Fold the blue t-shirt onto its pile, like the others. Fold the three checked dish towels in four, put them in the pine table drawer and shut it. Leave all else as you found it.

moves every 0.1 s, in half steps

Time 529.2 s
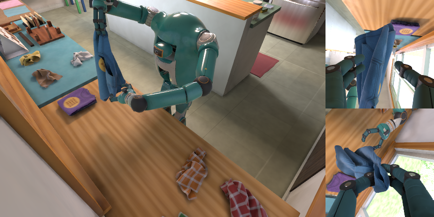C547 R428607466499582442497442418000t500495642i512509645m488507645e413609553 L440673439445538574423510438060t500539645i512462646m488462647e542650421

L472500526503500500500t500495500i500504500m500504500
L475502529t500497500i500503500m500503500
L478504529t500493499i500505499m500505499
L480504530t500485497i500512498m500512498
L481504532t500497500i500502500m500503500
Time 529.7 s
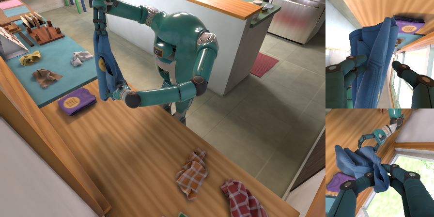C547 R428607466499582442497442418000t500495642i512509645m488507645e413609553 L434674447445537575422511438045t500531644i512468646m488468646e537652423

L483504530t500504501i500499501m500499501
L491502519
hold
Lt500501500
L500500500m500499500
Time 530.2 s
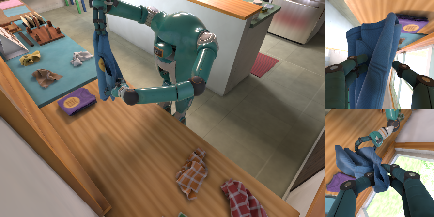C547 R428607466499582442497442418000t500495642i512509645m488507645e413609553 L431675451445537575423511438049t500534645i512467647m488468647e536652423

hold
hold
hold
hold
hold
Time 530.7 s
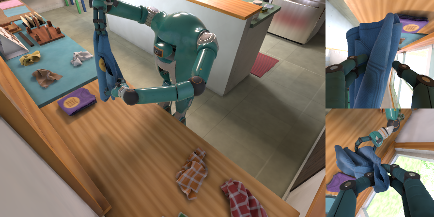C547 R428607466499582442497442418000t500495642i512509645m488507645e413609553 L431675451445537575423511438049t500534645i512467647m488467647e536652423

hold
hold
hold
hold
hold
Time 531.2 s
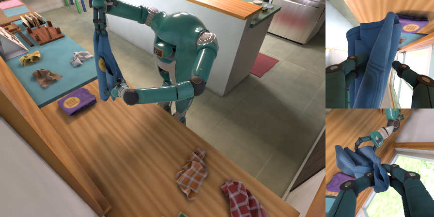C547 R428607466499582442497442418000t500495642i512509645m488507645e413609553 L431675451445537575423511438049t500534645i512467647m488467647e536652423

hold
hold
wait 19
Li500501500m500501500
L500502503t500497500i500502500m500503500
L499502507t500489498i500508499m500508499
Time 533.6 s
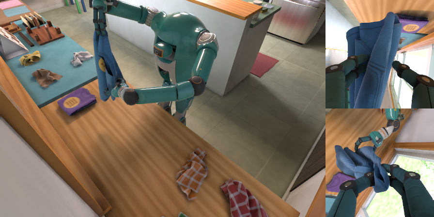C547 R428607466499582442497442418000t500495642i512509645m488507645e413609553 L431675451445537575423511438048t500534645i512468647m488468647e536652423

L499502507t500498500i500501500m500501500
L499500504t500488497i500510498m500510498
Lt500502501i500500501m500500501
Lt500499501i500502500m500503500
Lt500500501i500501500
